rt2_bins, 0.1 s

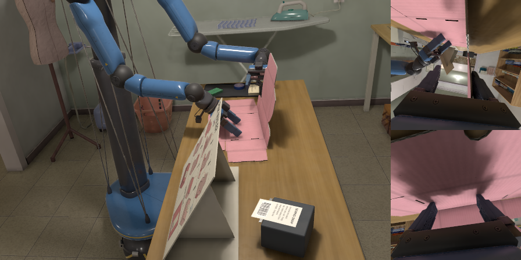R 623 10 22, 57 41 -71, -58 81 1, 94. L 604 198 123, 38 -89 -26, 92 39 3, 70. Base. Camera 1396 -1093 749, -59 65 -48, 77 63 -10

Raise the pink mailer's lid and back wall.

0 128 128 126 128 128 128 0 129 129 128 127 132 128 65 128 128 128
